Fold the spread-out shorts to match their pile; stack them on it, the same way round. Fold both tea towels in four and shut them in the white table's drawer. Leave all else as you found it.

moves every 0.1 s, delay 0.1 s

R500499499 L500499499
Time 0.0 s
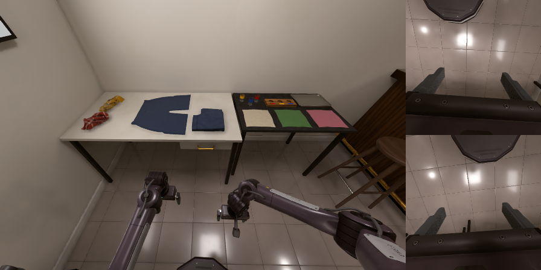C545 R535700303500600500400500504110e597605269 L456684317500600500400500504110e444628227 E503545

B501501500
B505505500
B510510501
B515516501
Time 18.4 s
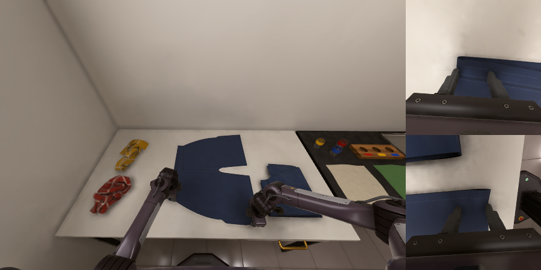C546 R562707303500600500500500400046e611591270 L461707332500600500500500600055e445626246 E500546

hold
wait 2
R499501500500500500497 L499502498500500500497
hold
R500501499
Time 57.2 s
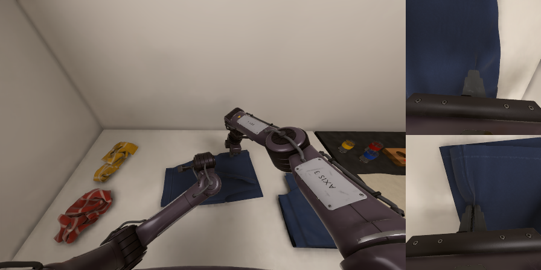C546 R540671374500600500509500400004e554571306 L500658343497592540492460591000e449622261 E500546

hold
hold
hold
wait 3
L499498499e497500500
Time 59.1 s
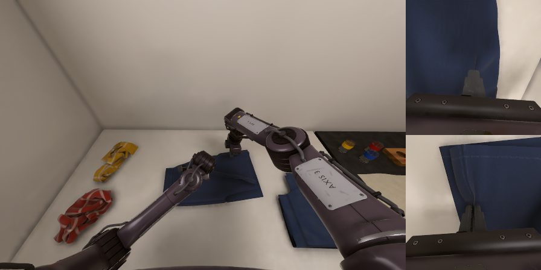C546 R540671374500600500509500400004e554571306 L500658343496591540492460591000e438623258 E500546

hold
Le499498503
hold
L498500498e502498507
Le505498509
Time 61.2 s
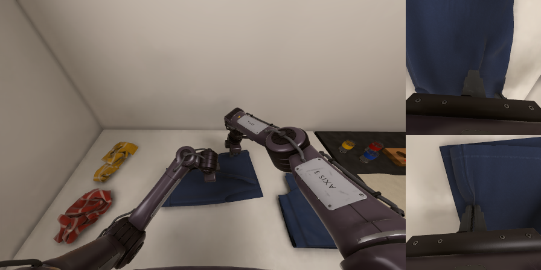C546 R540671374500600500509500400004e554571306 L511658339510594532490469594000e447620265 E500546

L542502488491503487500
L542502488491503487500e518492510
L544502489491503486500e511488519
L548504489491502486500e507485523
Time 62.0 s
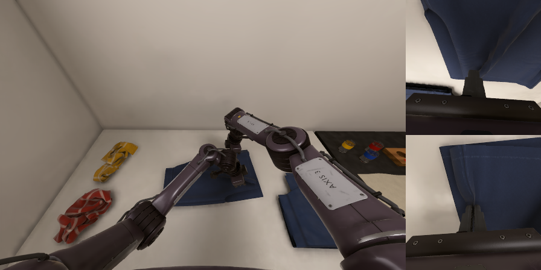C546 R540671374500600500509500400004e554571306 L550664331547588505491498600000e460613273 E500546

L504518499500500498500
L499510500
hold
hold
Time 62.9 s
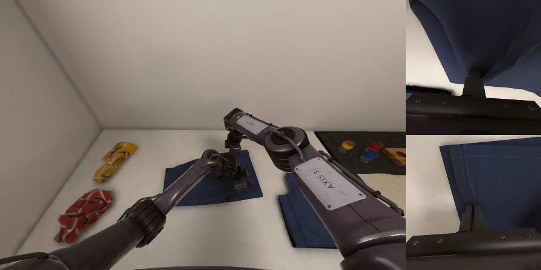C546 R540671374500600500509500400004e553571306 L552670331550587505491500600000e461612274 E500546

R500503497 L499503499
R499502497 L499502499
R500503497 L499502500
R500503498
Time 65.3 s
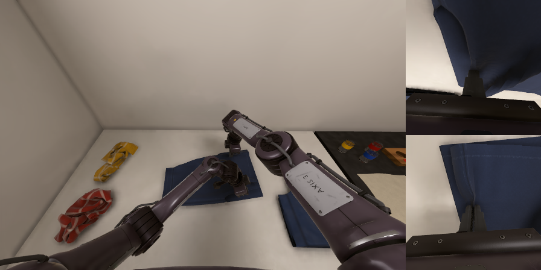C546 R540672376500600500509500400004e549574306 L553673325550587505491500600000e459615271 E500546

L500500492
L500500492
L500500492
L500500494
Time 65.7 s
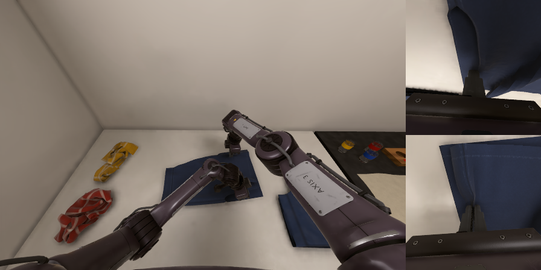C546 R540672376500600500509500400004e549574306 L553673321550587505491500600000e458617269 E500546

L500499496
L500499497
hold
hold
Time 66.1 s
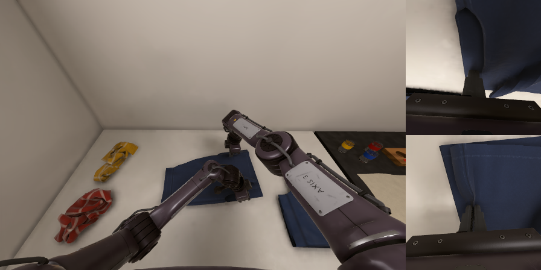C546 R540672376500600500509500400004e549574306 L553673320550587505491500600000e458618268 E500546

hold
L500497500500500500536
L500494500
L499491500
L498490501
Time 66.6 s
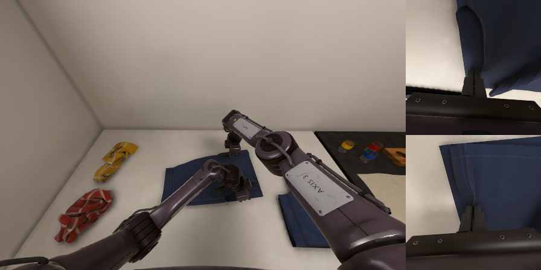C546 R540672376500600500509500400004e549574306 L553671320550587505491500600008e458617268 E500546

L499493502
L499496504
L499498507
L499499510
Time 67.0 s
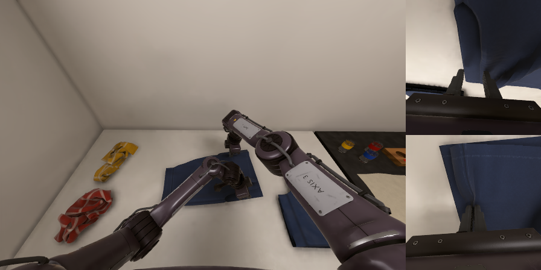C546 R540672376500600500509500400004e549574306 L553669321550587505491500600036e458617269 E500546

L499500511
L499500510
L500500507
L500502503
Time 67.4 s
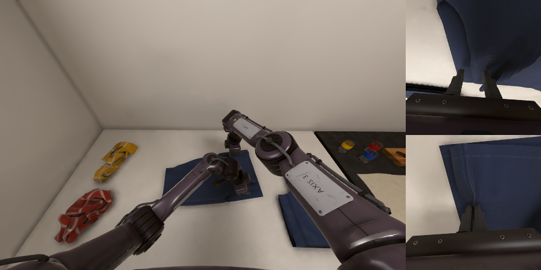C546 R540672376500600500509500400004e549574306 L553669326550587505491500600036e460615272 E500546

L499506501
L499509500
L499509500
L499507500
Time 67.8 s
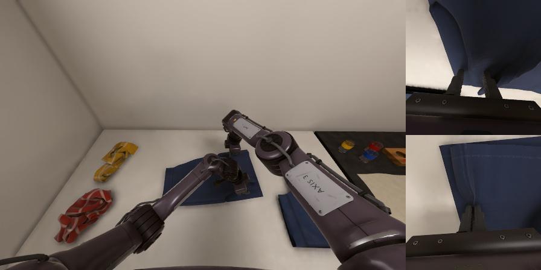C546 R540672376500600500509500400004e549574306 L553672327550587505491500600036e460615272 E500546

L500504499
hold
hold
L499502499499500500497
hold
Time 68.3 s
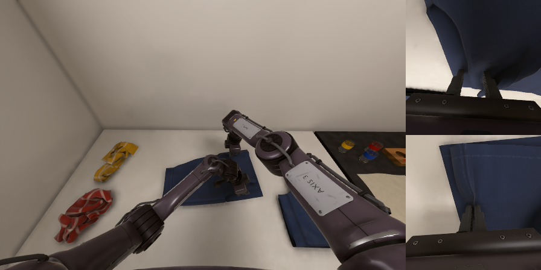C546 R540672376500600500509500400004e549574306 L553673327550587505491499600036e460615273 E500546

hold
L499502499500500501496
hold
L500502498500500500497
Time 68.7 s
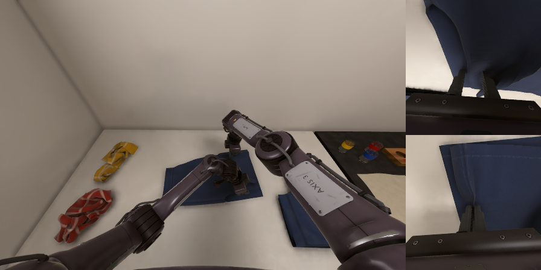C546 R540672376500600500509500400004e549574306 L553673327550587505491500600032e460615273 E500546

hold
L499502498499500500497
hold
L499502498499501501497
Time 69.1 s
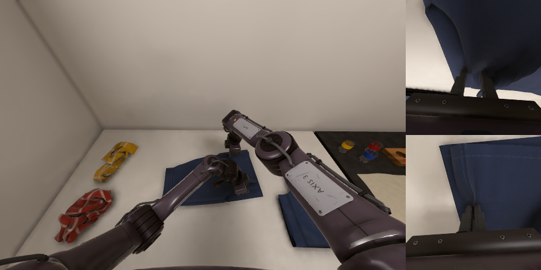C546 R540672376500600500509500400004e549574306 L553673327550586505491499600027e459615272 E500546

hold
L499502498500500500497
hold
L499502498499500500497
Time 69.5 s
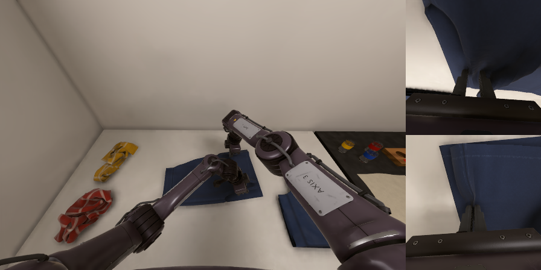C546 R540672376500600500509500400004e549574306 L553673327550586505491499600021e459615272 E500546

L500502498499500501500
L500502498499500501497
hold
L499502499500500500497
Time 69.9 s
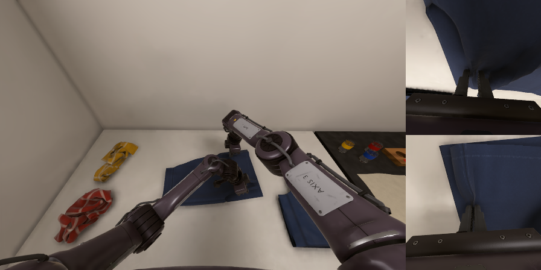C546 R540672376500600500509500400004e549574306 L553673327550587505491500600016e460615273 E500546

hold
L499502499500500500497
hold
L499502499499500501497
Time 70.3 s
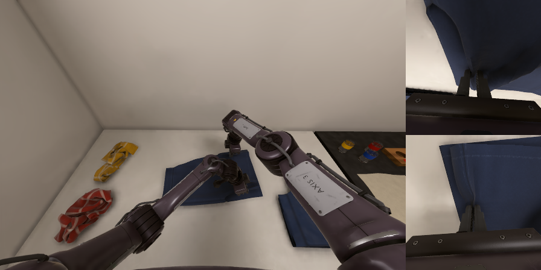C546 R540672376500600500509500400004e549574306 L553673327550586505491499600012e459615273 E500546

hold
hold
L499502499500500500497
hold
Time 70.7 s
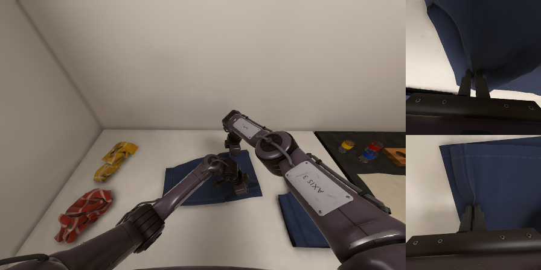C546 R540672376500600500509500400004e549574306 L553673327550587504491500600008e460614273 E500546

hold
hold
hold
L498502499500500501496
hold
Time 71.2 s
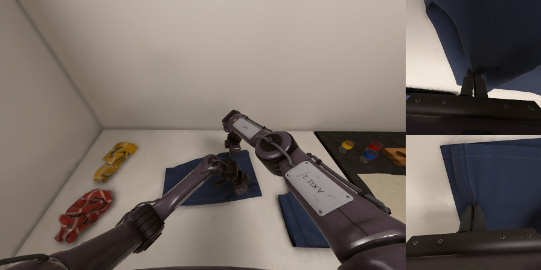C546 R540672376500600500509500400004e549574306 L553673327550586505491500600002e460615273 E500546

hold
L499502498500500500508
hold
hold
hold
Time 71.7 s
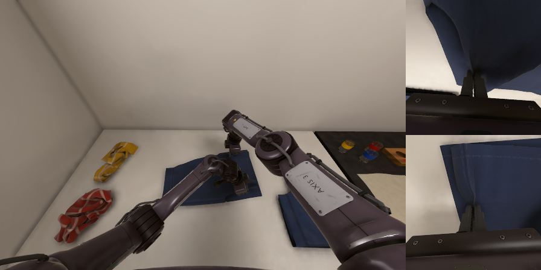C546 R540672376500600500509500400004e549574306 L553673327550586505491499600003e459615272 E500546

hold
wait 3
R500502496501500500500 L498500498
R500500496502500500500 L499498498
R501497496503500501500 L499495498
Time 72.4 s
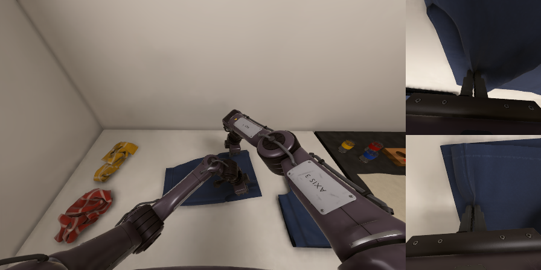C546 R540672375500600501509501400004e550573306 L553672327550586505491499600003e459615272 E500546

R500492498505500501500 L500492498
R500490499506500501500e529494501 L500492497
R500490499505500500500e519498499 L500492497
R500493499504500500500 L500495496
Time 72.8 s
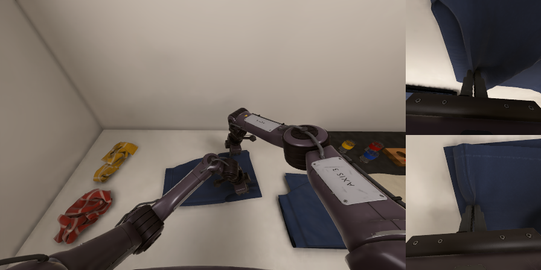C546 R540670375499600507509507401004e563569306 L553670326550587505491499600003e459615271 E500546

R498496500504500500500 L500498496
R499498501503500500500 L500499495
R499498501503500501500 L500499494499500500508
R499498501503500501500 L500500493
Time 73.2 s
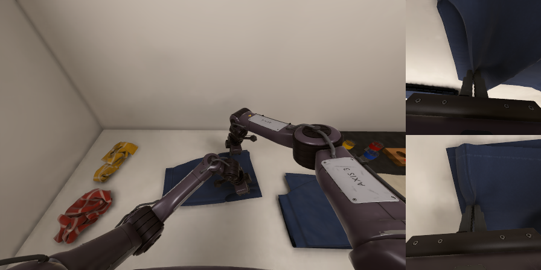C546 R540669375499599511509511401004e569568306 L553669325550587505491499600004e459615271 E500546

R500499501503500500500 L500500491
R499499501503500500500 L500500490500500500508
R499499501 L499500490500500500508
R499500502503500500500 L500500488
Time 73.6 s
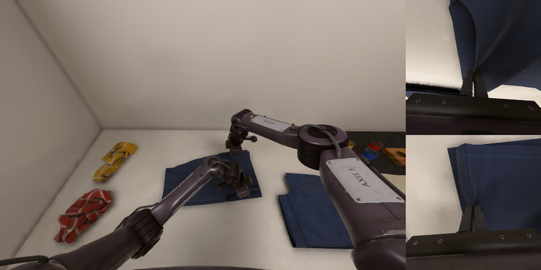C546 R540669376499599514509514401004e572568306 L553669322549587505491499600003e459616269 E500546

L501501487499501500508
R499499503503500500500 L501501487
R498498505 L501501488
R498498505503500501505
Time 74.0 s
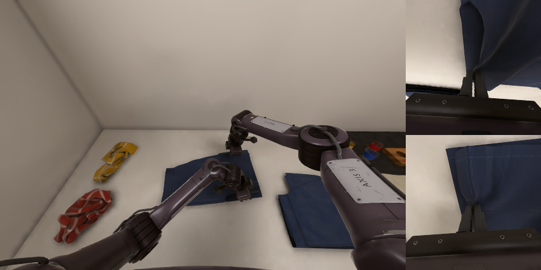C546 R540670375499599514508515401005e572568305 L553669319549587506491499600004e458618268 E500546

L501500492499501499508
L501500493
hold
R498497506 L501500493498501500500
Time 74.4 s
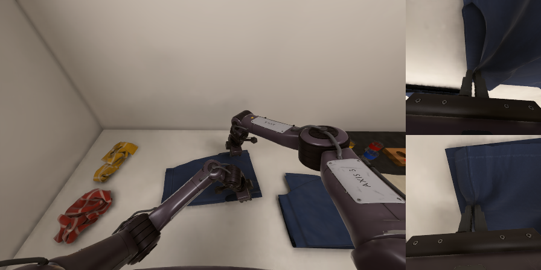C546 R540670375499599515508515401005e572568305 L554669319549587506491498600005e457618267 E500546

hold
hold
R498497505503499500505
hold
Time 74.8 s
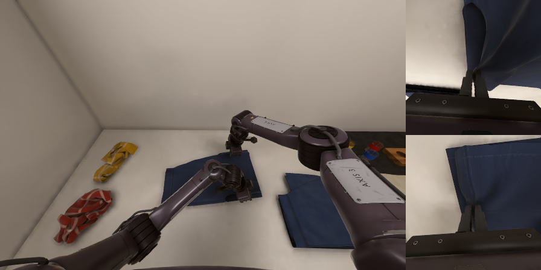C546 R540669376498599516508516402003e572568305 L554669318549587505491499600003e457618267 E500546

R499499498501500500505 L499499499500500500508
R499499498 L499500499500500500500
hold
hold
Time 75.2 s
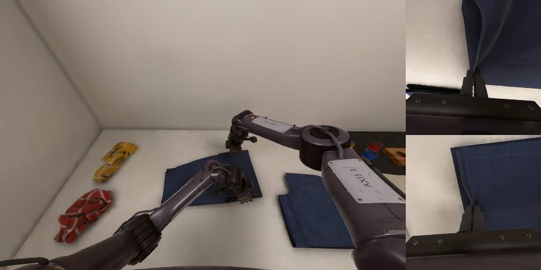C546 R540669377498598517509518402003e573568305 L554670317549587504491500600003e458618267 E500546

hold
R498499500 L498498499
hold
R498499500
R499499499
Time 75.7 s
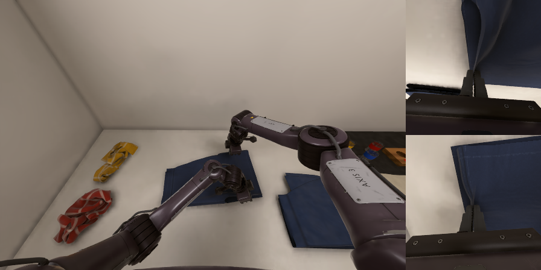C546 R539669377498598517509517402002e572568305 L554669317549587505491500600003e458618267 E500546

hold
hold
hold
R499501500501500500520 L499501498500500500519
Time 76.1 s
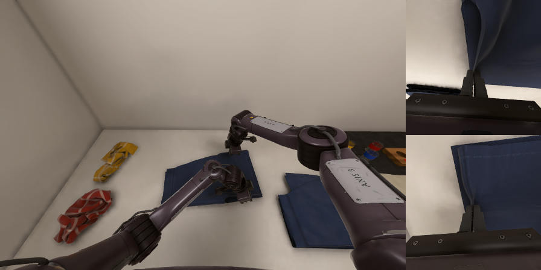C546 R539669377498598517509517402002e572568305 L554669317549587505491500600003e458618267 E500546

R499503502502500500500 L499503496
R499502508504500500500 L500503488
R498499513506500500500 L500500482
R498495508 L499495486
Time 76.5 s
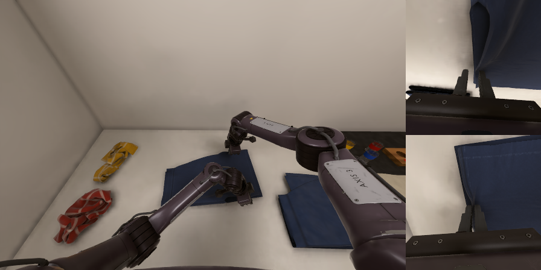C546 R539670380498598521508521403012e571569305 L554670314549587504491500600022e457619265 E500546

R498490501502500500500 L498491493
R498483499 L497486497
R499479498 L496481498e501498504
R498479498500498500500 L496481498500499500500e499496509
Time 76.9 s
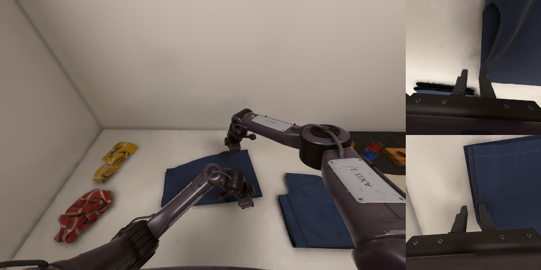C546 R539665382498597524508524403022e573568305 L553666311549587505491500600022e456620263 E500546

R497483498500497499500 L494485499500497501500
R496486497499496499500 L492488500499496502500
R494487496499494499500 L491489501499495503500
R494487495499493498500 L489489501500493503500e501498505
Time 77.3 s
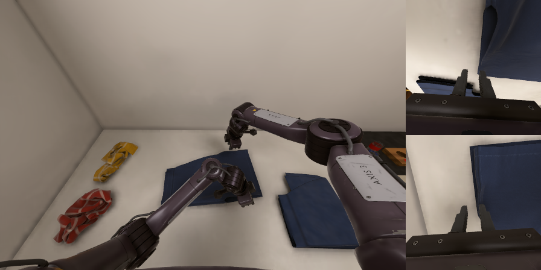C546 R537658381498597523514524404022e575563306 L551660311547588506486500599022e456619264 E500546

R494489493500493498500 L487490501500493503500e497497508
R492489493500493498500 L484491502500494503500e498497506
R491489492499493498500 L483491502499494504500
R490490491499493498500 L482492502500493503500e500497504
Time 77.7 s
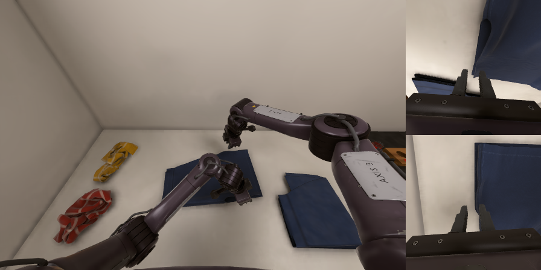C546 R535654379498597523525522406022e576560306 L545655312542590510477500597022e456619266 E500546

R490492490499493498500 L481492503500493503500e481488526
R489493489499494498500 L478494504500494503500e468477544
R488494489500494498500 L476496505499494504500e468473542
R490495491500495499500 L480497503499495503500e477478529
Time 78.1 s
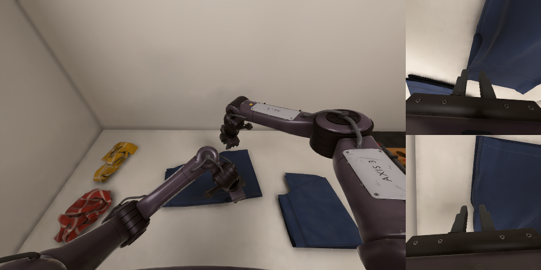C546 R531651376498598521534520408022e575557307 L538653314537592514468498595022e448614275 E500546

R493497492500496499500 L486497501499496502500e485485517
L492499500e493493508
R499499497
hold
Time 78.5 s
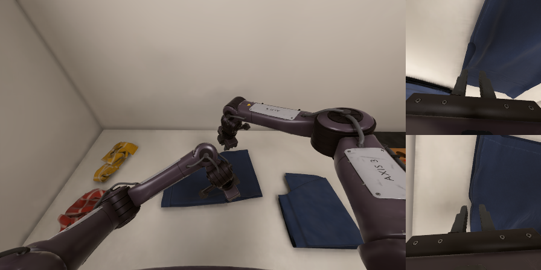C546 R528650373499598521539520410022e576556306 L531652315533593515462498593022e441608283 E500546

L500499499
hold
hold
L500499498
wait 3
L500499499e497493507
Le491482517
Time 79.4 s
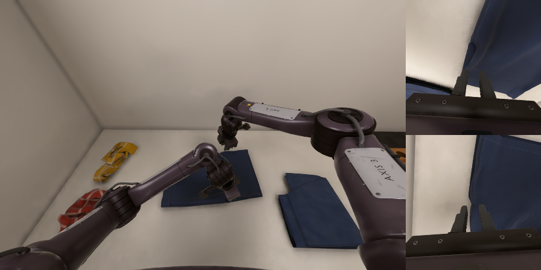C546 R528650373499598521539520410022e576556306 L532652315533593515462499593022e441608283 E500546

Le488474523
Le489471524
Le491469523
Le493468521
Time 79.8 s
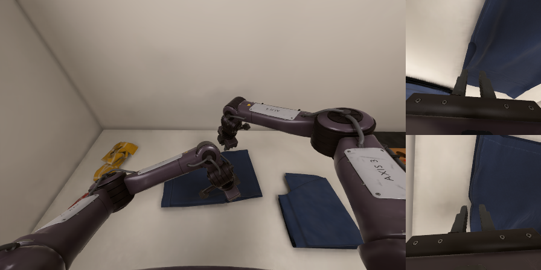C546 R528650373499598521539520410022e576556306 L532652315533593515462498593022e437598291 E500546

Le496467519
Le498465518
Le500465516
Le503465514
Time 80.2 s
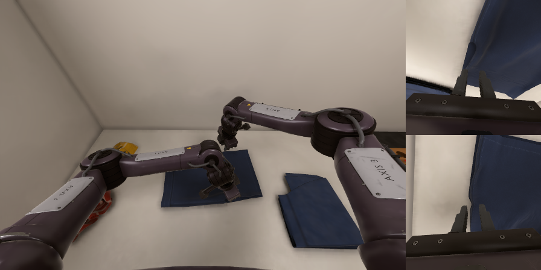C546 R528650373499598521539520410022e576556306 L532652315533593515462498593022e435584300 E500546

Le505462513
Le508461511
Le508470507
hold
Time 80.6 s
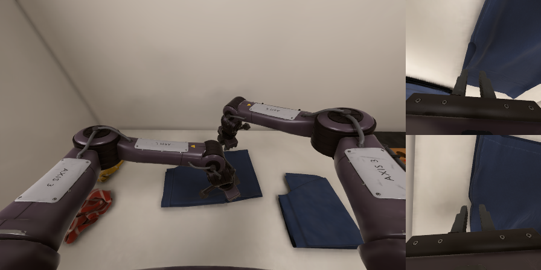C546 R528650373499598521539520410022e576556306 L532652315533593515462498593022e437567305 E500546

L499499499
hold
hold
hold
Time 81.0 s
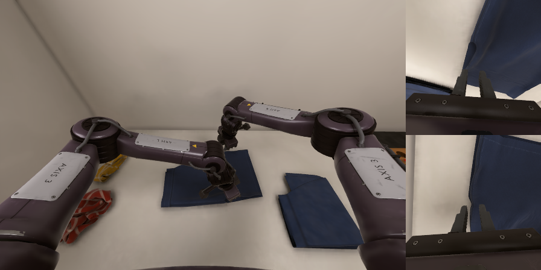C546 R528650373499598521539520410022e576556306 L532652315533593515462499593022e438564306 E500546

R498499498499497500540 L498499500501504501540
R497500498499494499540 L496499500501508502540e501493501
R495501498498492498540 L494500502501512503540e503491501
R494502497498490498540 L493501502502516504540e504492501
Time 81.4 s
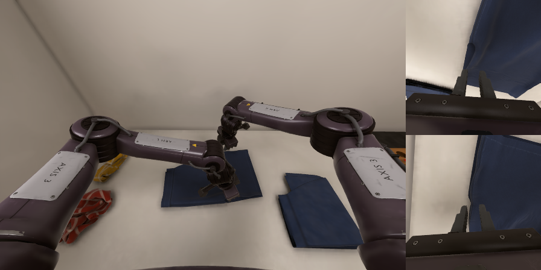C546 R527650373498598520543519412022e575556306 L531652315533594514468497595022e438562306 E500546

R494502497498489498540 L493500502502517505540e506492501
R494502496498488498532 L493500502502517505539e507492501
R495502497498488498500 L493501502502517505500e506491501
R495502496498489499500 L493501501502517505500e507492501
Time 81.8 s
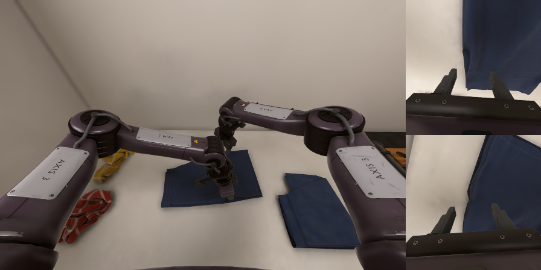C546 R525652372498599517558514420077e571556307 L528653316528595508493493600070e440559307 E500546

R495501497498489499500 L494501502501517505500e509493501
R496503497498489498500e485499502 L494502502501517505500e508492501
R495503497498489498500 L494501502502518505500
R495502496498488498500 L493501502502517505500
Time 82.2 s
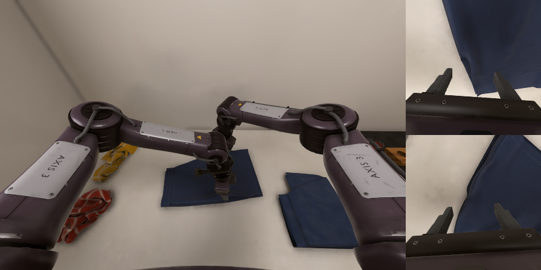C546 R523652371498599513571510431080e567555308 L526653317523597503520492598080e443554307 E500546

R496503495498488498500 L494502500502517505500
R496502496498489498500 L495502502502517505500
R496503496498489498500 L496502501502517504500
R495503496498489499500 L496502501502518503500
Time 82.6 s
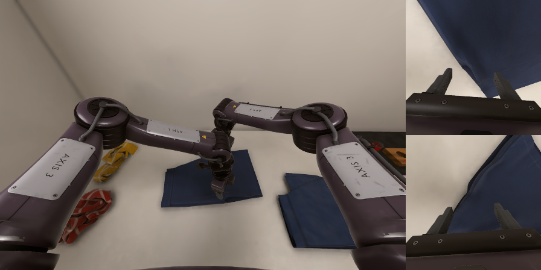C546 R521654370499600509583506444080e563555308 L523655319516599501545492589080e447551307 E500546

R495502496498489499500 L496501501501518503500
R495502495499488499500 L496501501501517503500
R496502495499488500500 L495502501502517503500
R496502495498489500500 L496502501501518502500e511494498
